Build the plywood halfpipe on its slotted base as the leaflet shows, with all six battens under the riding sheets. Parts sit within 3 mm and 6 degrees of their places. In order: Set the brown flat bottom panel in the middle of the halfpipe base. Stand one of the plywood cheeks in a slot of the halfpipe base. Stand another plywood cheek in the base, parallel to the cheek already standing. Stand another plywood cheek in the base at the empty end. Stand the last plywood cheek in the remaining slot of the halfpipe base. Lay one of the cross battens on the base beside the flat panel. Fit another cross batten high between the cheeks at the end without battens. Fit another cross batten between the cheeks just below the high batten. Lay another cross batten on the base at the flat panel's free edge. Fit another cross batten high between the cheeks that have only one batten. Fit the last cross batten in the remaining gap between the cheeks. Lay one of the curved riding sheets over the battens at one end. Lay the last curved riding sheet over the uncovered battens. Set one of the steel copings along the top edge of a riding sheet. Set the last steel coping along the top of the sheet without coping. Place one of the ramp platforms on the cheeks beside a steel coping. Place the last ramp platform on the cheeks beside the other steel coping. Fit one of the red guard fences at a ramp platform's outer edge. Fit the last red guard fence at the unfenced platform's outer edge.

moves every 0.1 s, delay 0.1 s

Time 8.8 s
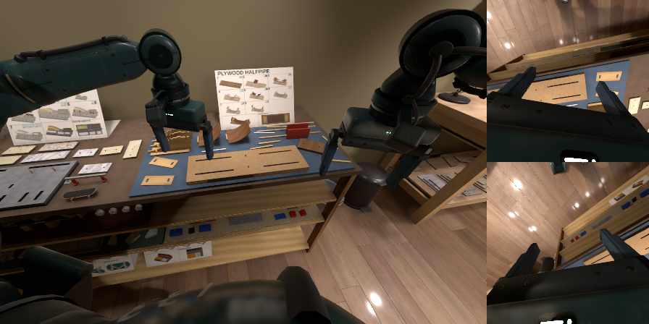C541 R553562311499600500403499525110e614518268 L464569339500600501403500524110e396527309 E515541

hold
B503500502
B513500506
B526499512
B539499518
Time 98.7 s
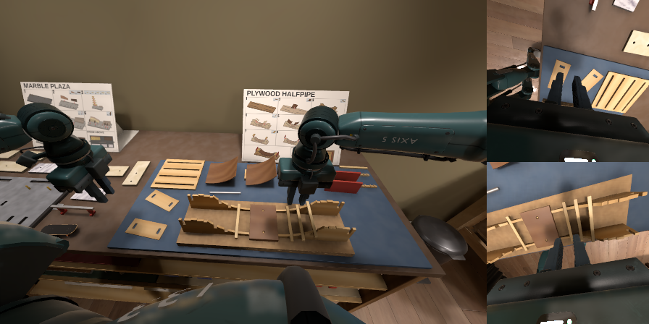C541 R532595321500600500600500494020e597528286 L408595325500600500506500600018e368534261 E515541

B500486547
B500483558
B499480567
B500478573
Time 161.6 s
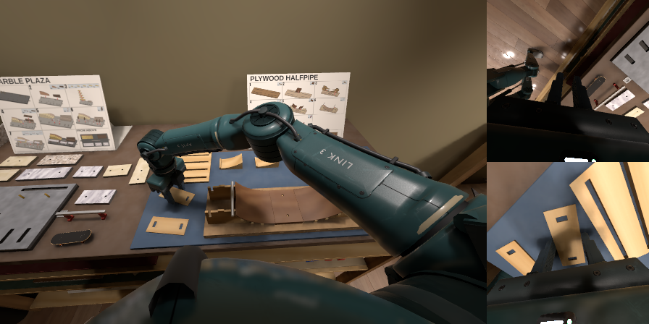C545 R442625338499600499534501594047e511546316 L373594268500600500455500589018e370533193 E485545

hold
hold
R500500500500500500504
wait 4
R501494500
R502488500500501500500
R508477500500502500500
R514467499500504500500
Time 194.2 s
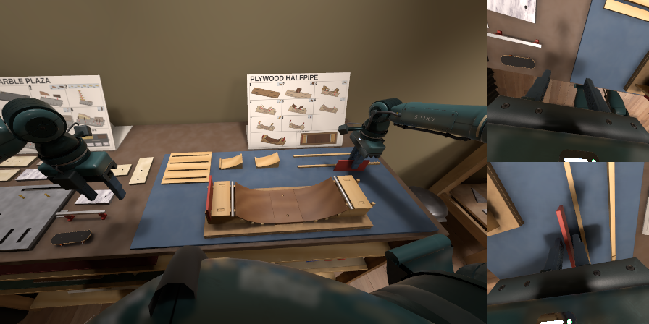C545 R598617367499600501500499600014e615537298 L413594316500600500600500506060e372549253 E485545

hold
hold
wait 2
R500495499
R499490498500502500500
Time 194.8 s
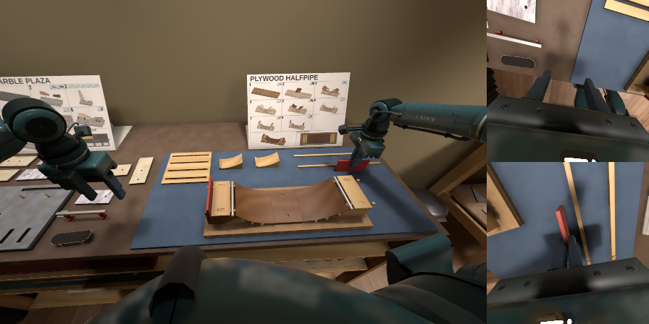C545 R598617367499600501500499600005e615537298 L413594316500600500600500506060e372549253 E485545

R497483494501508500500
R494478488502515500500
R491476482503522500500
R489477477504527499500
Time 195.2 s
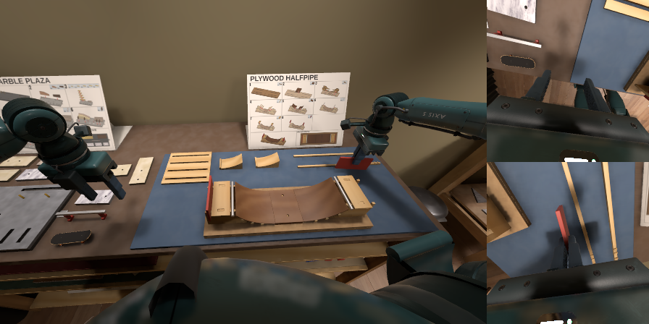C545 R596609363499600503515497599005e619536291 L413594316500600500600500506060e372549253 E485545

R489479474504529498500
R489479474504530498500
R488479474504531498500
R488479473504531497500
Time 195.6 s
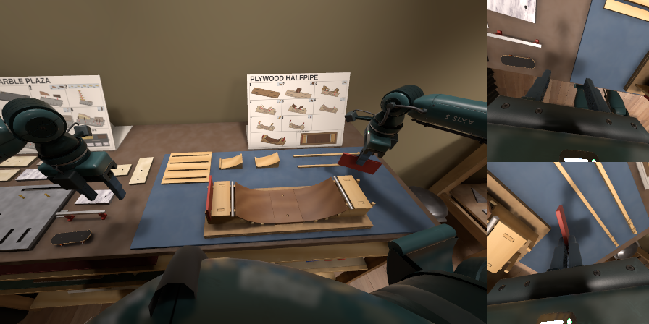C545 R592601354503600508549492587005e624537283 L413594316500600500600500506060e372549253 E485545

R489479473503531496500
R489481473503531496500
R489486473502531496500
R489492473502531495500
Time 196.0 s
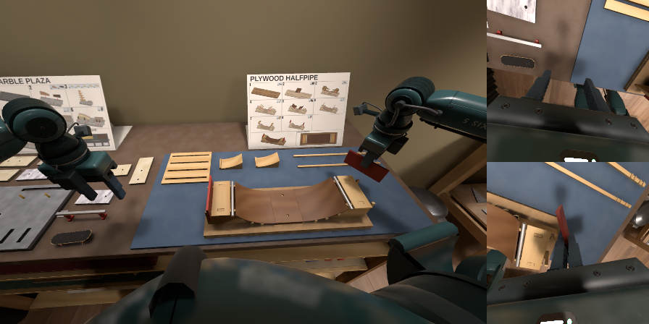C545 R587592341513599510584484552005e626539277 L413594316500600500600500506060e372549253 E485545

R489500473501530495500
R490506475501527496500
R492507481501521497500
R495505487500514498500
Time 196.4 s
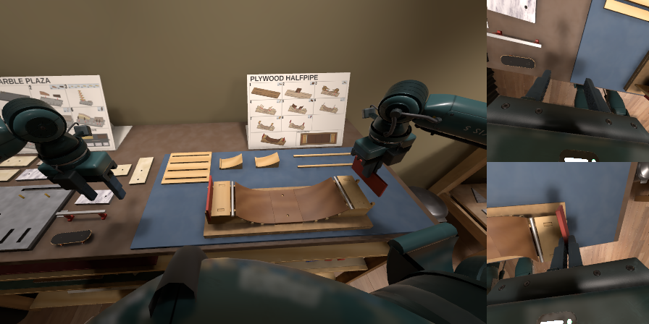C545 R583592330522597504596477515005e626539278 L413594316500600500600500506060e372549253 E485545

R498503493
R499501498500502500500
R500500500
hold
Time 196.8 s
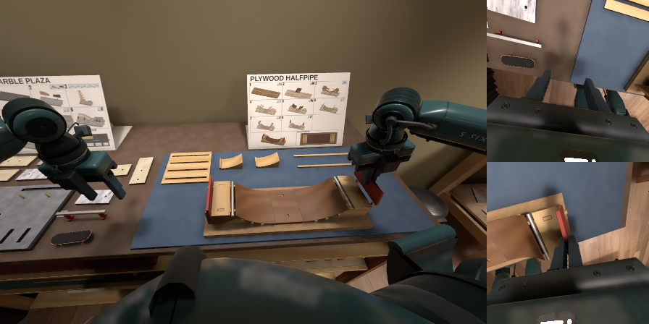C545 R582593328524597502597476506005e626539278 L413594316500600500600500506060e372549253 E485545

R500501500
R501504500500501500500
R501507500500501501500
R501507500500501501500
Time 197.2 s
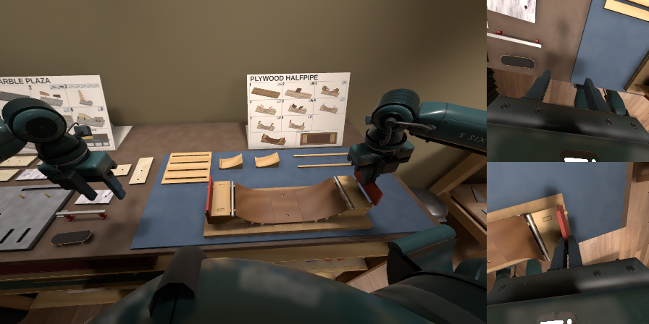C545 R582594328524597502597476505005e626539278 L413594316500600500600500506060e372549253 E485545

R500505499
hold
R500501500
R499501500
R498501500
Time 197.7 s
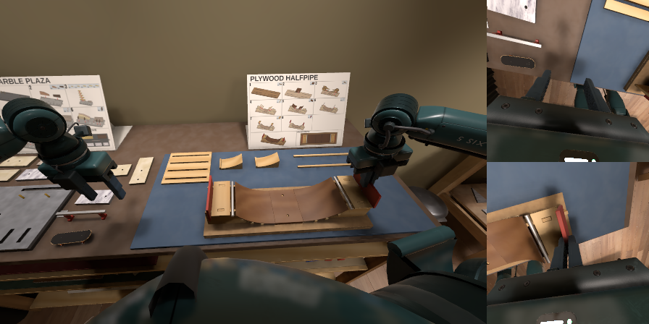C545 R582596328523597502597477505005e626539277 L413594316500600500600500506060e372549253 E485545

R499501500500500501500
R501502500500500503500
R503502500500500509500
R504503500499500513500
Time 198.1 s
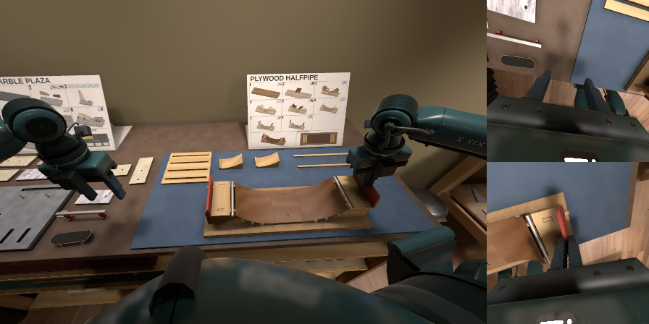C545 R582597328522598502598478505005e626539277 L413594316500600500600500506060e372549253 E485545

R505504500499500515500
R505505500499500514500
R503508500
R501510500500500503500
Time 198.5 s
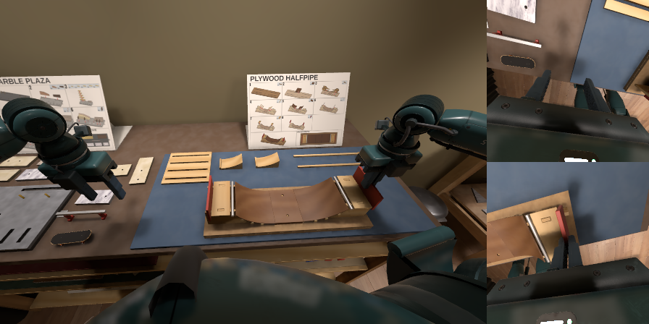C545 R584598328501600500600499505005e629542268 L413594316500600500600500506060e372549253 E485545

R500509500500501500500
R500506500
hold
hold
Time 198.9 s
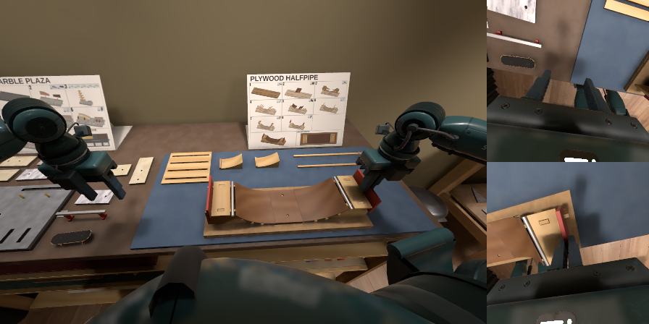C545 R584602328499600500600501504005e629542267 L413594316500600500600500506060e372549253 E485545

hold
R501501500500500500513
hold
hold
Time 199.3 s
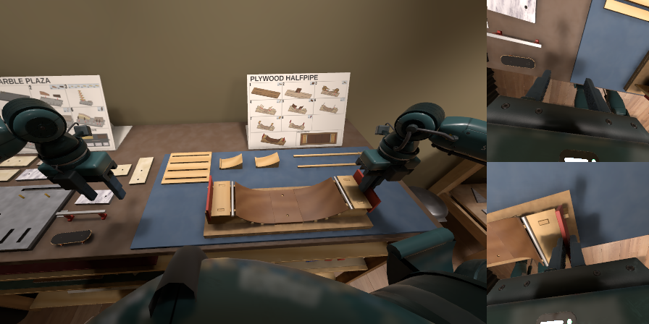C545 R584602328499600500600501504014e629542267 L413594316500600500600500506060e372549253 E485545

hold
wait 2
R500495500500500500540
R500488500500500500540
R500479500500500500540
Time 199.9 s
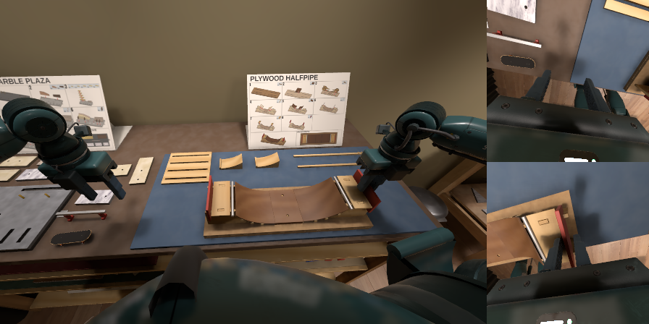C545 R584601328499600500600501504025e629542267 L413594316500600500600500506060e372549253 E485545

R503473500500500500540
R513475501
R526482501
R543492500499500499500e502511481
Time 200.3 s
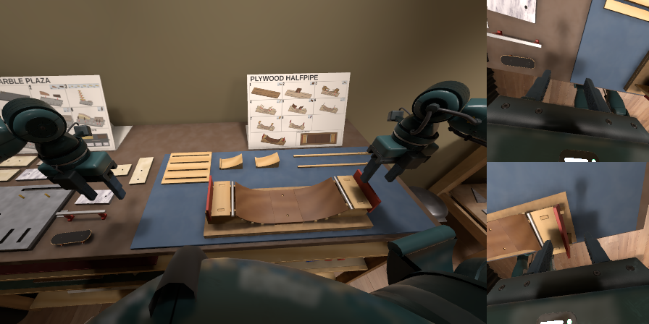C545 R588591328499600501600501504061e629542266 L413594316500600500600500506060e373549253 E485545

R556501500
R563506500
R564507500
R562507500
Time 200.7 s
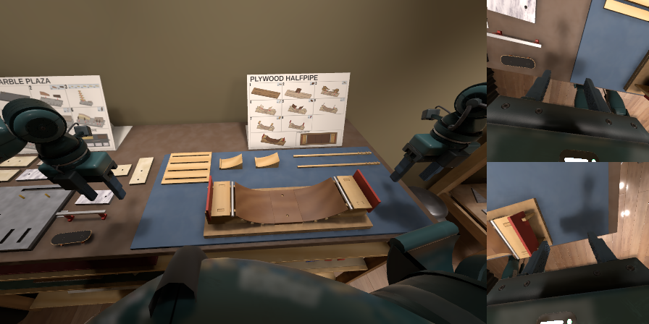C545 R611591328499600500600501504070e630546257 L413594316500600500600500506060e372549253 E485545

R558506501e500503493
R545505501e500502499
R529503500e500501501
R514501500
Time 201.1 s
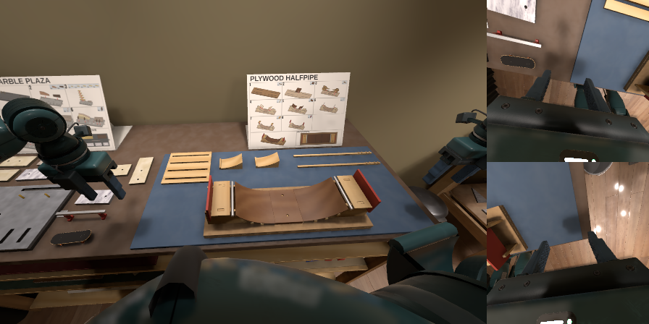C545 R632593328499600500600501504070e630547254 L413594316500600500600500506060e372549253 E485545

hold
R501500501500500499500
hold
R500500500
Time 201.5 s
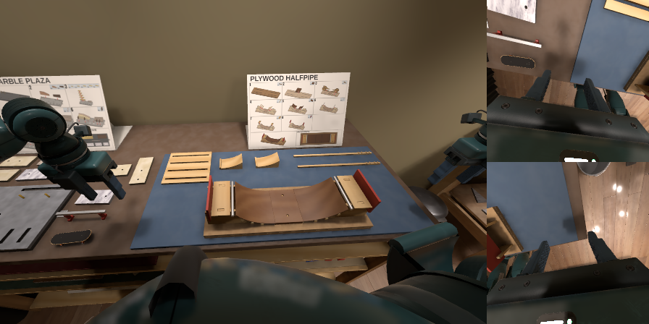C545 R635593329500600500600500505070e630547254 L413594316500600500600500506060e372549253 E485545

hold
hold
hold
hold
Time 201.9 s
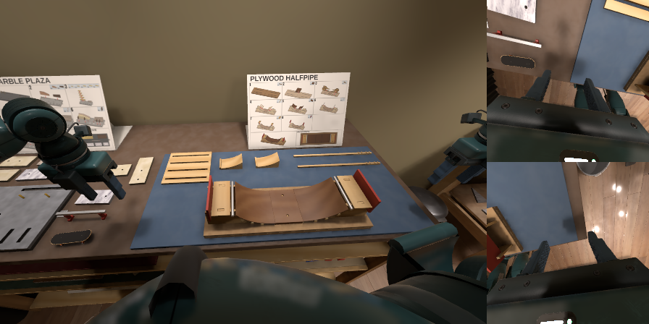C545 R635593328500600500600500505070e630547254 L413594316500600500600500506060e372549253 E485545

hold
hold
hold
hold
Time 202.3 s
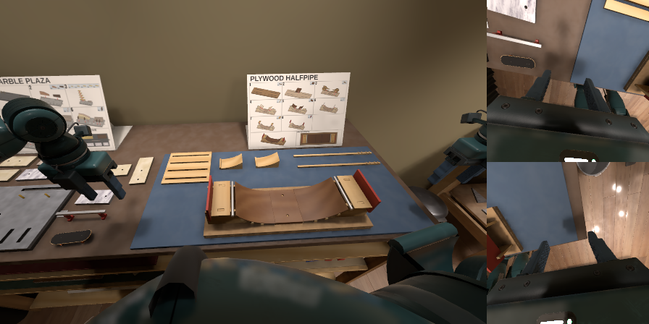C545 R635593328500600500600500505070e630547254 L413594316500600500600500506060e372549253 E485545

done
